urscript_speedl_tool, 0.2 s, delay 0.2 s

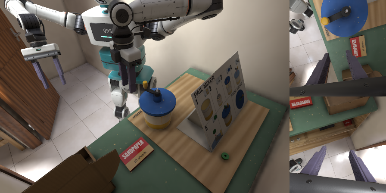R -442 397 518, 13 91 -41, -95 0 -30, 64. L -91 372 445, -5 100 -4, 60 0 -80, 46. Camera 657, -5 70 71, 100 7 0

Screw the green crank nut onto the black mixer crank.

speedl(in_tool([-0.003, 0.003, -0.001, 0.00, 0.00, 0.01]), a=5) # right
rq_move(128) # right
speedl(in_tool([0.019, 0.057, 0.029, -0.01, 0.00, -0.12]), a=5) # left
rq_move(151) # left
